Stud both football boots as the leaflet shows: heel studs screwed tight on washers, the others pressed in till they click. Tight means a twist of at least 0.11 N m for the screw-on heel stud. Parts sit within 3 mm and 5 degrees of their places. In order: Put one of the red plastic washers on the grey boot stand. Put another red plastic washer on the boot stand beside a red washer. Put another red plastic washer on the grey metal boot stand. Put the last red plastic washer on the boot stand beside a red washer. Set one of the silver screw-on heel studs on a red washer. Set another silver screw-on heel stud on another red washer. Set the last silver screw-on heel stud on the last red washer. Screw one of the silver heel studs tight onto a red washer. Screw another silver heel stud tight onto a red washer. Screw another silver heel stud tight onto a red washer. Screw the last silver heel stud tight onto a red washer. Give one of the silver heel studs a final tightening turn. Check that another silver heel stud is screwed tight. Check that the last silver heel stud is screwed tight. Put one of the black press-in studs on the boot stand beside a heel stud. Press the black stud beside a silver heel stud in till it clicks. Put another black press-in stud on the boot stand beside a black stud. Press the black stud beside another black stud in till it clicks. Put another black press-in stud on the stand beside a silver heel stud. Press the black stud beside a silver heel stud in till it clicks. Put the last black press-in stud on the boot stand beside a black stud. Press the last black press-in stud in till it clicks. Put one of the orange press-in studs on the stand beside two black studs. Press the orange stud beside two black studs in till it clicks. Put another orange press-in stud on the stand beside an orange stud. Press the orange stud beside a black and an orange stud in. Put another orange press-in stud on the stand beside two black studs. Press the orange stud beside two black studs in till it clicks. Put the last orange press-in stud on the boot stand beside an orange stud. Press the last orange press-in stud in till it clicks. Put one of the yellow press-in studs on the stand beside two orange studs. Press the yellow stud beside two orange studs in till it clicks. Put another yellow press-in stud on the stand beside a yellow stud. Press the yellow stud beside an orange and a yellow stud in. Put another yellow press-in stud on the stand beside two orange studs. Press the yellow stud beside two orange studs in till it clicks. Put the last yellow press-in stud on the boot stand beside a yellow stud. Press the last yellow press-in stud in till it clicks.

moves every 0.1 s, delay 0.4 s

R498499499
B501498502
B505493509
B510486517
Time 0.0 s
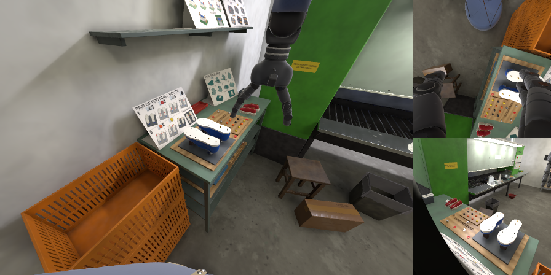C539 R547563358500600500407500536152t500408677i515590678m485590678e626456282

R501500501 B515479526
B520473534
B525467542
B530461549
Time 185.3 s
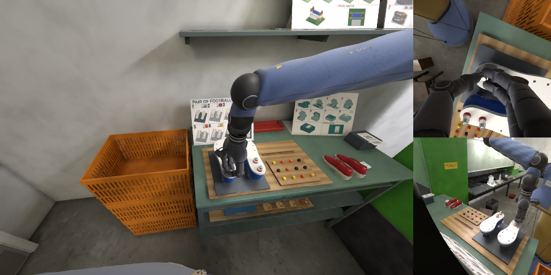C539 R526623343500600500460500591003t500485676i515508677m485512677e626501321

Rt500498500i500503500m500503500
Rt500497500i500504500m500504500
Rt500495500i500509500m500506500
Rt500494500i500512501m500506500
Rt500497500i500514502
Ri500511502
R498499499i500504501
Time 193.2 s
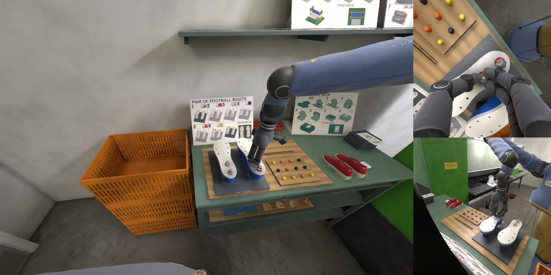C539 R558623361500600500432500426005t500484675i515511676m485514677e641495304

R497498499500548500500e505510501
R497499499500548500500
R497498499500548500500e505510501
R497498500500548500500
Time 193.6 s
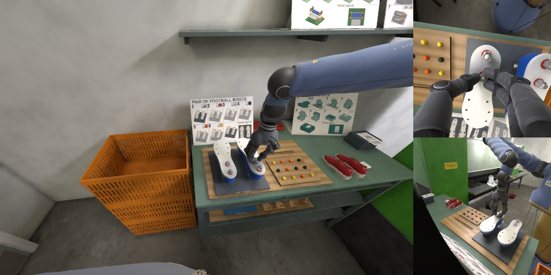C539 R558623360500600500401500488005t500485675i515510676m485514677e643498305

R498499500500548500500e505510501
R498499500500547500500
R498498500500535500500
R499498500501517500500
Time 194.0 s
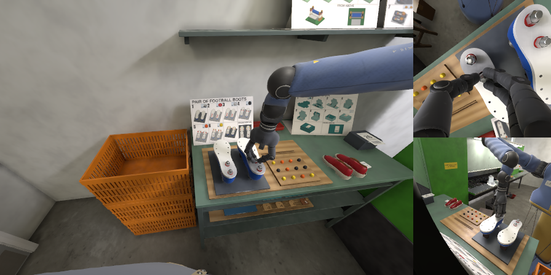C539 R558623360500600500417500556005t500484675i515510676m485514677e645501305

hold
hold
R499498501500499500500m500494498
Rt500505498i500497499m500497499e497493499
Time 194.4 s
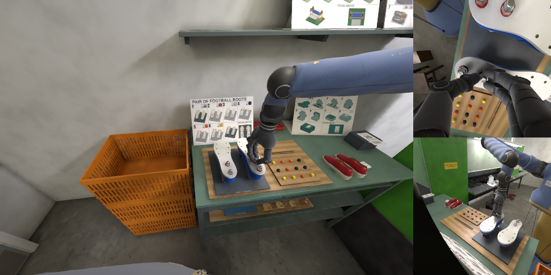C539 R558623359500600499467500594005t500484675i515510676m485514677e646505306

R499496500500496500500t500499500i500501500m500501500e493483497
R499494500500483500500t500498500i500502500m500502500e492478495
R499492501500470500500t500497500i500503500m500503500e494482495
R499492500500464500500t500497500m500503500e497487495
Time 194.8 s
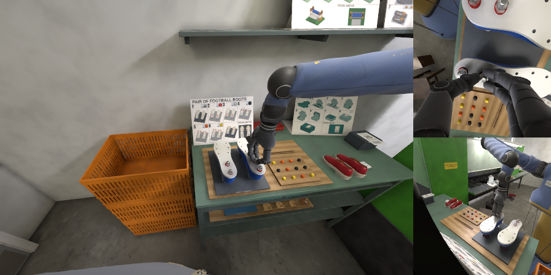C539 R558623359500600500471500596005t500484675i515510676m485514677e647506306

R500495500500459500500i500506500m500503500e498491496
R500497501500453500500t500498501i500506501m500503501e498492497
R499498501500452500500t500498501m500503501
R498499500500454500500i500504501
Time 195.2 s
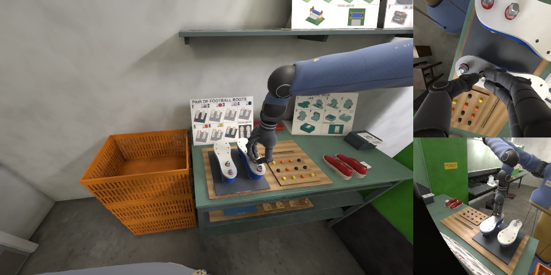C539 R558621360500600500450500587009t500482675i515512676m485515677e644498304

R498499500500456500500
R499498500501454500500t500499500
R499498500501452500500
R498499500500451500500m500501500
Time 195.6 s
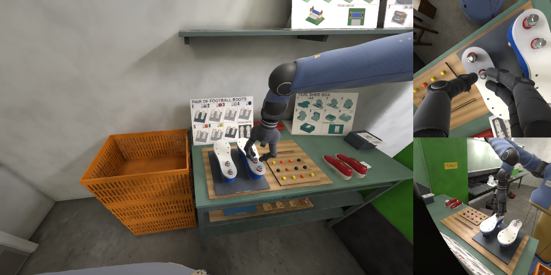C539 R558620360500600500407500538017t500479676i515518677m485519678e642493303

R498499500500451500500e494493500
R498499501500451500500
R498498500500450500500
R498499500501450500500e493491499
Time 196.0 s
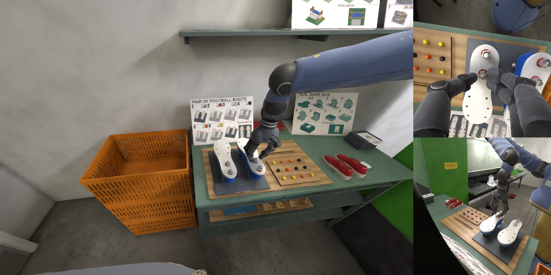C539 R558620360500600500404500471019t500478676i515520678m485520678e641491303

R497499500501451500500
R497498499500451500500
R498498499500451500500e493490498
R498499499500450500500
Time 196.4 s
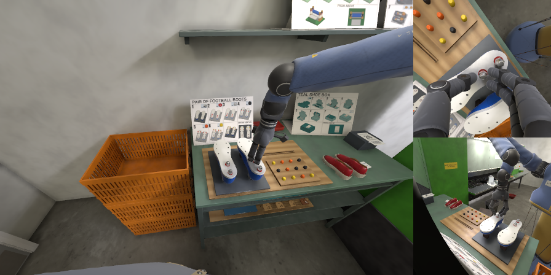C539 R558620361500600499449499414020t500478676i515520678m485521678e638488303

R497499499500450500500
R498499499501451500500e493490498
R498498499501451500500
R498498498500451500500
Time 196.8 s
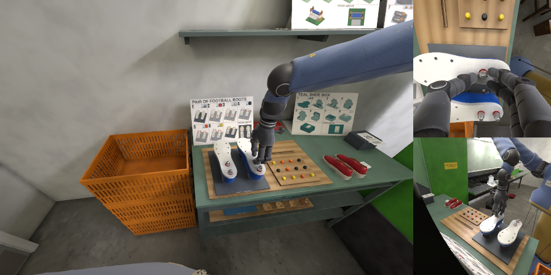C539 R558620361500600500520500402020t500478676i515520678m485521678e635483302

R498499498500451500500e492491498
R499499499500450500500
R498498499500450500500
R499499498500451500500e492491498
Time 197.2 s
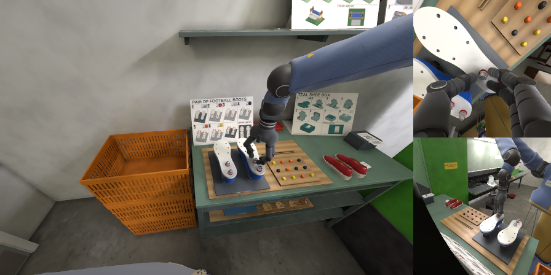C539 R557621361500600500581500441020t500478676i515520678m485521678e631478301

R499501498500451500500
R499503498500451500500e491492499
R499505499500450500500
R499505499500454500500t500504500i500497500m500496500
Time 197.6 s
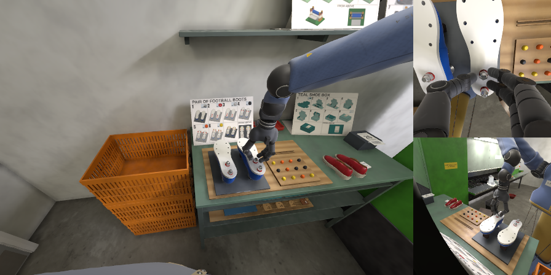C539 R557620360500600500599500511020t500478676i515520678m485521678e627473300

R499503499500471500500i500496500
R499501499500491500500t500504500m500495500
R499499499500507500500t500504500i500496500m500495500e502502501
R499499499500517500500t500504500i500496500m500501500
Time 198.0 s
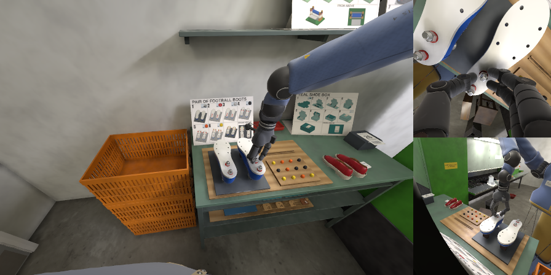C539 R557622360500600500567500575020t500478676i515520678m485521678e622469300

R498499499500530500500t500499500i500496500m500501500e522523504
R498499500500542500500t500499500i500496500
R499499501500548500500i500495500
R499499501500549499500
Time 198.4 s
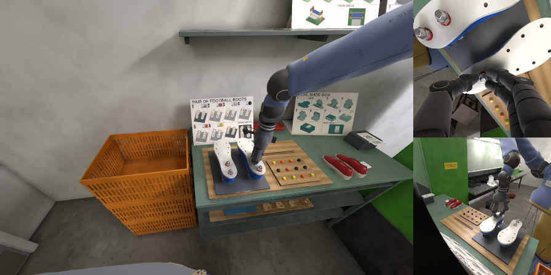C539 R557623360500600500550500587012t500482676i515517678m485517678e621468300

R498499500500548499500i500496500
R498499499500548500500t500502499i500499499m500498499e509512503
R499499499500548500500t500507498i500496498m500495498
R499499499500548500500t500511496i500492497m500491497
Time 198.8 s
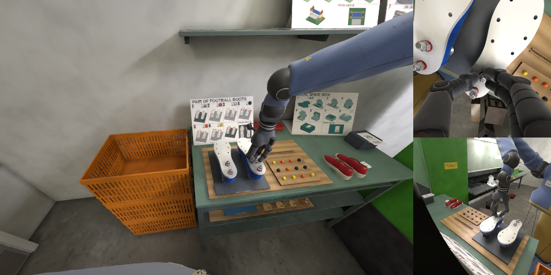C539 R557623360499600500588501547011t500482677i515512678m485518678e629476301

R499499499500548500500t500513495i500490496m500491497e508513503
R499499499500548500500
R498499499500548499500
R499499500500549500500t500512495e507512502
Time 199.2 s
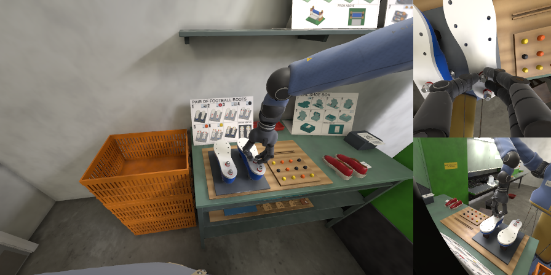C539 R557623360500600500598500478009t500482676i515511678m485516678e633481302

R499499499500549500500
R499499499500548500500
R499499499500548500500e507512502
R499498499500548500500
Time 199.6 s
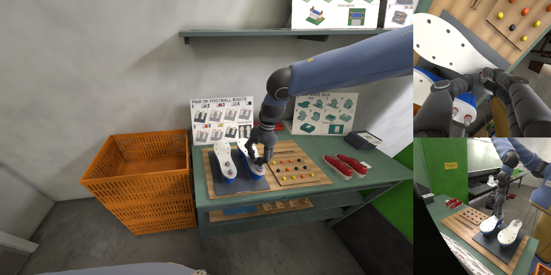C539 R557623361500600500559500419005t500484676i515510678m485513677e636486303

R498499499500548500500
R498499499500548500500e506512502
R498498499500547500500
R498498499500546500500e502504501
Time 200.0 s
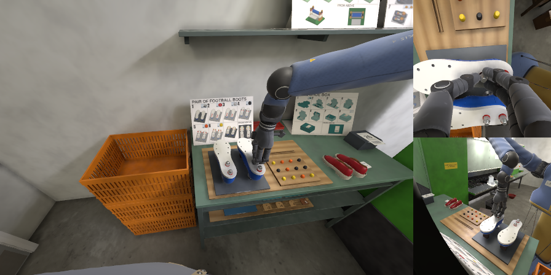C539 R558623361500600500491500400005t500484676i515509677m485514677e639491304

R498499499500546500500e501501500
R498498499500546500500
R498498500500547500500e506510501
R498499500500548500500
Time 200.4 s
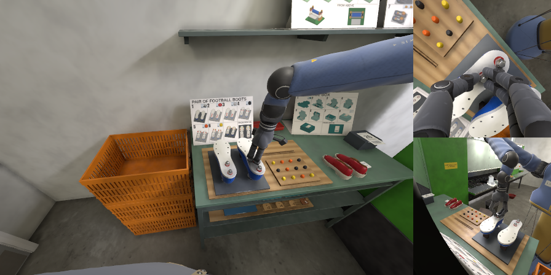C539 R558623360500600500428500430005t500484676i515509677m485514677e641495304

R498498500500549500500e506510501
R498498500500549500500
R498499500500548500500e505511501
R498498500500548500500
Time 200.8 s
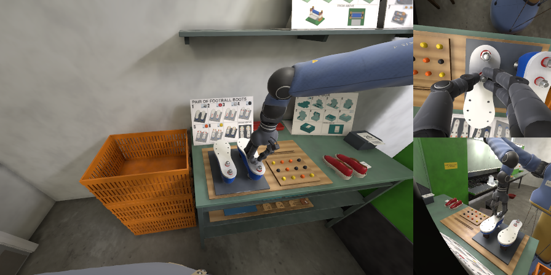C539 R558623360500600500400500492005t500484676i515509677m485514677e643497305

R498498500500548500500e505510501
R499499500500546500500
R499498501500531500500
hold
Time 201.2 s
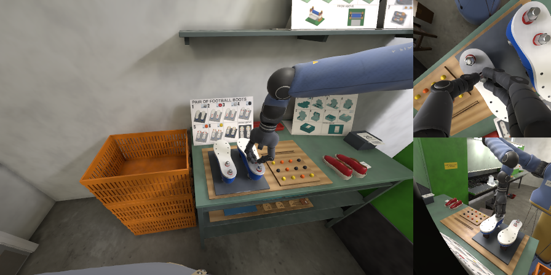C539 R558623360500600500420500560005t500484676i515509677m485514677e644501305

R500498501501502499500
hold
hold
R500497501500499500500t500509496i500494497m500494498e499494497
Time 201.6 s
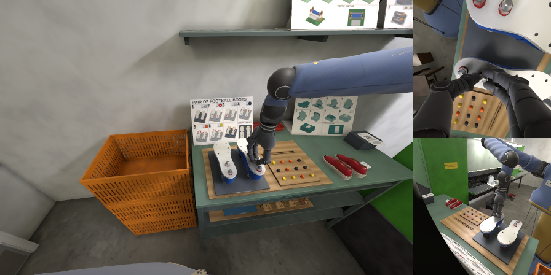C539 R558623359499600499469500595005t500484676i515509677m485514677e646505306

R500496501500495500500t500504498i500498499m500498499e497488496
R500493501500479500500t500499500i500501500m500501500e497486495
R500490501500462500500t500498500i500502500m500502500e498486494
R500490501500454500500t500496500i500502499m500504500e498487494
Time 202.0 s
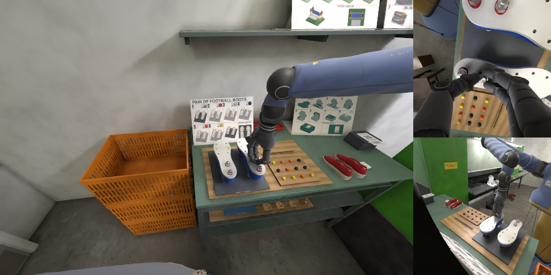C539 R558623359500600500471500596005t500484676i515509677m485514677e646504306

R500495500500452500500t500495500i500505500m500505500e498490496
R499498500500452500500i500509500e497492498
R499498501500452500500i500508501m500503501
R499499500500451500500m500502501e496492499
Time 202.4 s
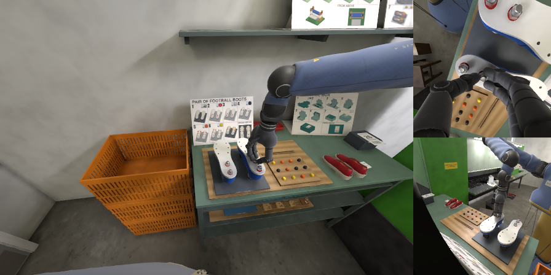C539 R558621360500600500445500583007t500483676i515511678m485514677e644498304

R498499500500450500500
R498498500501450500500e495491498
R499499501501451500500
R498499500500451500500e496492498
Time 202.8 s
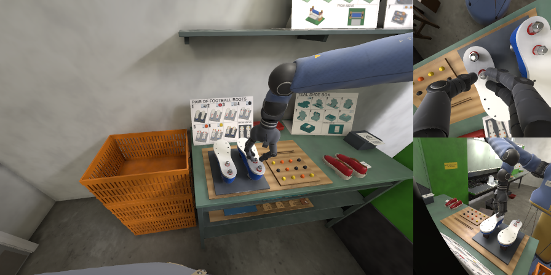C539 R558620360500600499404500527017t500479676i515518677m485519677e642494303

R498498500500451500500
R498498501500451500500e493490499
R497499500500451500500
R497499500501450500500e493490499
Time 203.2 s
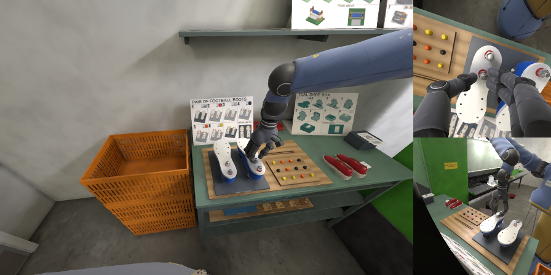C539 R558620360500600500411500455019t500479676i515520678m485520678e640490303

R498499499501450500500
R498498499500451500500m500501500
R498499499500451500500e492491498
R498499499500450500500
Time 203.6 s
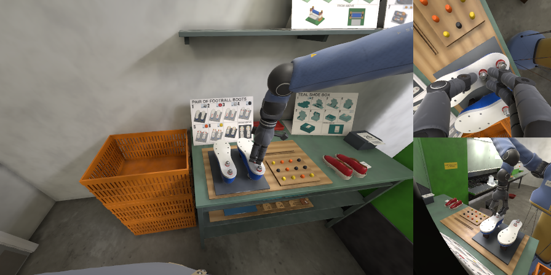C539 R558620361500600499464499407019t500479676i515520678m485520678e636485302

R497498499500450500500
R498498499500451500500e492490498
R498498499501451500500
R498499498501451500500e492490498
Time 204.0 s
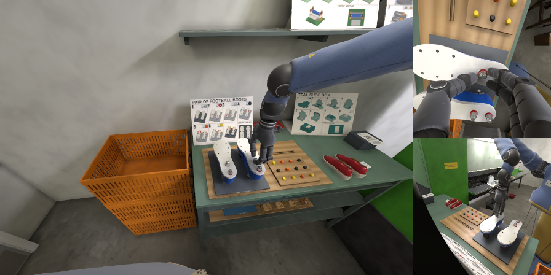C539 R557621361500600500536500407019t500479676i515520678m485520678e633480302

R498499498500451500500
R499499498500451500500e491490498
R499500498500451500500
R499501498500450500500
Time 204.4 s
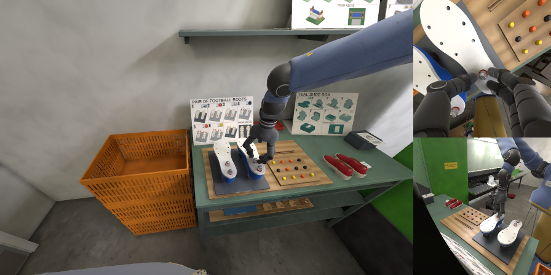C539 R557620360500600500589500455019t500479676i515520678m485521678e629475300

R499502499500450500500e491493500
R499505499500451500500
R499506498500453500500t500502500i500497500m500497500
R500504499500469500500t500504500i500495500m500496500
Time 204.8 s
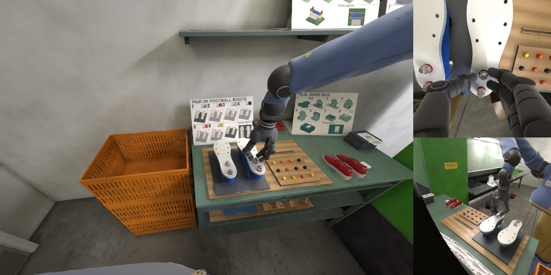C539 R557621360500600500596500526019t500479676i515520678m485521678e625470299

R499500499500489500500m500496500e497499501
R499499499500506500500t500504501i500495500m500496500
R498499499500516500500t500504500i500495500m500496500
R498499500500529500500t500504500i500495500m500496500e527528506
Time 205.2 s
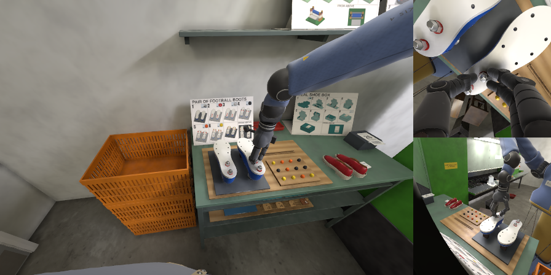C539 R557623360500600500554500584019t500479676i515520678m485520678e621468300

R498499501500541500500t500499500i500501500m500495500e539543509
R500500501500547500500t500502499i500498499m500497499
R499499500500549499500t500507497i500495498m500495498
R497499500500549499500t500514495i500491497m500493497
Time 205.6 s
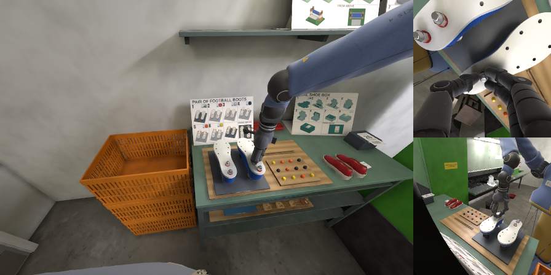C539 R557623360500600500555500583009t500483677i515514678m485516678e621468300

R498499500500548499500t500514494i500490496m500492496
R499498500500548500500i500490496e509513502
R500499500500548500500t500512495m500491496
R500498500500548500500
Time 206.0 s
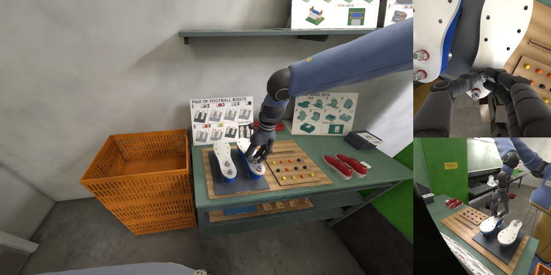C539 R557623360500600500595500533008t500482677i515513678m485513678e631480302

R500498500500549500500m500492497e507511502
R500498500500549500500
R499498500500548499500
R499498499500548499500e506512502
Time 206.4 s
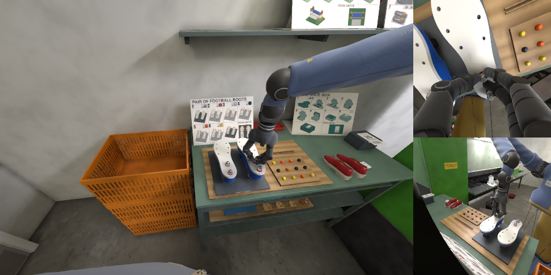C539 R557624360500600500593500463005t500485676i515511678m485512677e636486303

R499498499500548500500
R500498499500549500500e508511500
R500498499500548500500
R499498499500547500500e504507501
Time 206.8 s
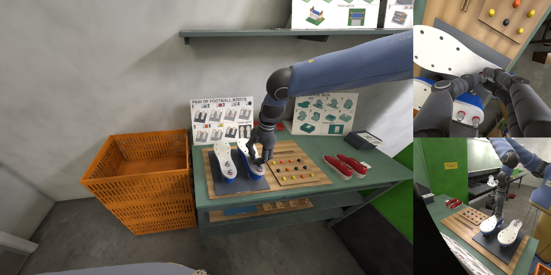C539 R557624361500600500545500411004t500485676i515511677m485512677e639491304

R499498499500545500500e500500500
R499498499500545500500
R499498498500547500500e505509500
R499498498500548500500
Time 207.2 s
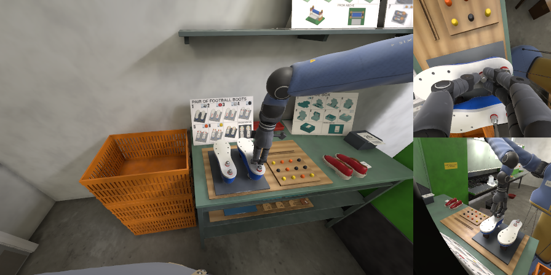C539 R558623361500600500475500403004t500485676i515511677m485512677e641495305

R498498499500548500500
R498498499500548500500e505510502
R498498499500548500500
R498498499500548500500e505510501
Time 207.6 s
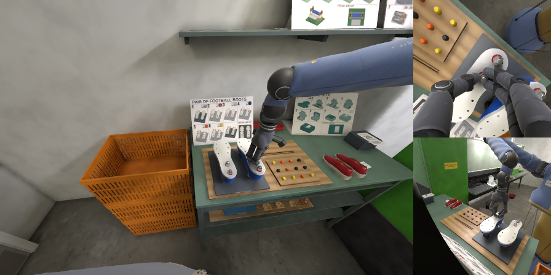C539 R558623360500600500419500441004t500485676i515511677m485512677e642496305

R498498499500549500500
R498498499500549500500e504510501
R498498499500548500500
R498498500500548500500
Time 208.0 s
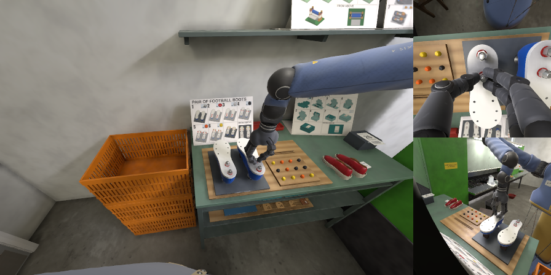C539 R558624360500600500400500508004t500485676i515511677m485512677e644501305

R498498500500547500500e504509501
R498498500500532500500
R499498500500513500500
R499498500500503500500
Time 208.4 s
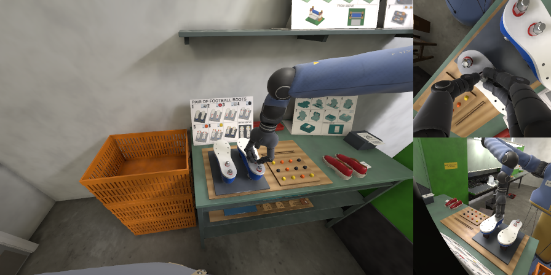C539 R558624360500600500431500572004t500485676i515511677m485512677e646504306

hold
hold
R499497500t500511496i500493498m500494498e498494498
R499496500500496499500t500505498i500497499m500497499e495485497
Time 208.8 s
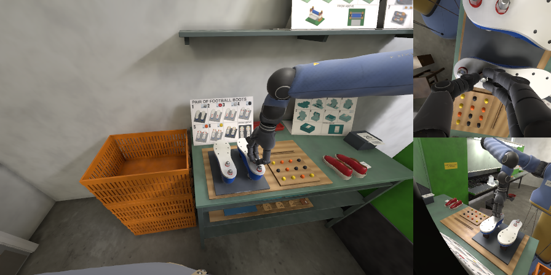C539 R558624359499600500471500596004t500485676i515511677m485512677e647507306

R499493500500483499500t500499500i500501500m500501500e493478495
R500490501500470500500t500498500i500502500m500502500e495480493
R500489500500463500500t500497500i500503500m500503500e498486494
R500494500500459500500t500496500i500505500m500505500e498491496
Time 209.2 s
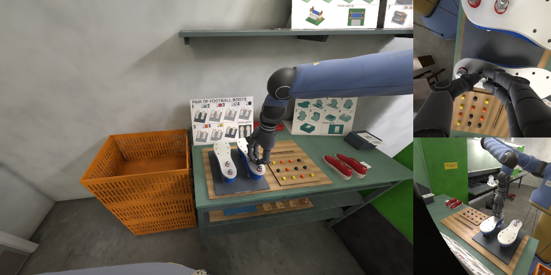C539 R558624359499600500471500596004t500484676i515511677m485512677e646506306

R499498500500455500500t500496500i500507500m500506500e497492498
R499499500500453500500t500497500i500506500
R499498500500452500500e497492498
R499499500500451500500m500502501
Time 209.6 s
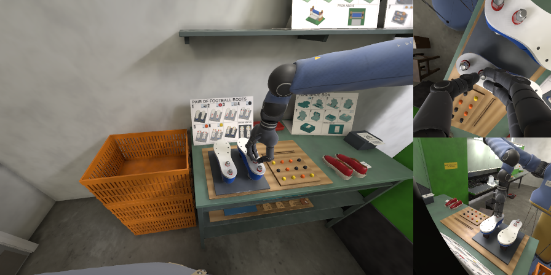C539 R558621360500600500438500579008t500483677i515513678m485514677e644497304

R498499501500453500500i500501500e500501500
R498499501500456500500
R499499500500455500500
R498498500501453500500e496492499
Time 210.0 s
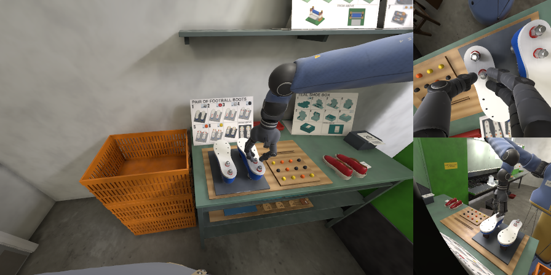C539 R558620360500600500402500522018t500479677i515519678m485519677e642493303

R498498500501451500500
R497499500500450500500e494491499
R498499500500451499500
R498498500500451500500e493490499
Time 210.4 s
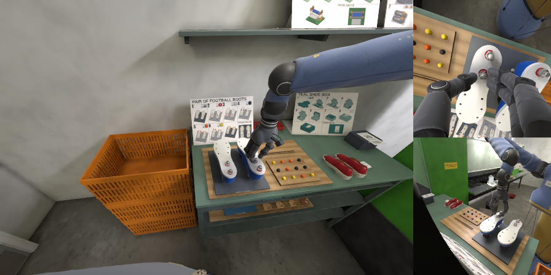C539 R558620361500600499411499455020t500478677i515520678m485521678e641492303

R497498499500451500500
R498499499500451500500
R498499499500451500500e494491498
R498499499501450500500
